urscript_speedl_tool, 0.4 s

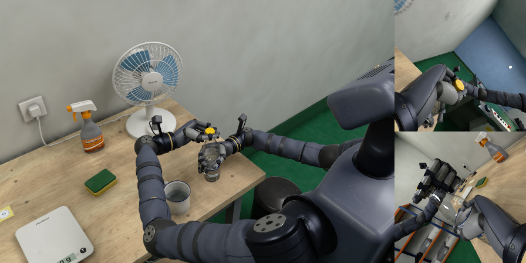R 37 875 833, -21 -6 -98, -98 1 21, 9, tips 17 28 121, 21 58 122, 3 47 123, -12 52 120, -28 75 109. L 61 769 866, 97 8 -22, -22 0 -98, 0, tips 19 -37 122, 17 -51 121, 6 -45 58, -10 -43 56, -22 -42 50. Camera 1849, 0 66 75, 100 0 0

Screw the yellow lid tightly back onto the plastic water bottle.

speedl(in_tool([0.000, 0.000, 0.000, 0.00, 0.00, 0.00]), a=5) # right
rq_move(254) # right
set_thumb([-0.002, -0.001, 0.000]) # right
set_index([0.000, 0.000, 0.000]) # right
set_middle([0.000, 0.000, 0.000]) # right
set_ring([0.000, 0.000, 0.000]) # right
set_little([0.000, 0.000, 0.000]) # right
speedl(in_tool([0.000, 0.000, 0.000, 0.00, 0.00, 0.00]), a=5) # left
rq_move(255) # left
set_thumb([0.000, 0.000, 0.000]) # left
set_index([0.000, 0.000, 0.000]) # left
set_middle([0.000, 0.000, 0.000]) # left
set_ring([0.000, 0.000, 0.000]) # left
set_little([0.000, 0.000, 0.000]) # left
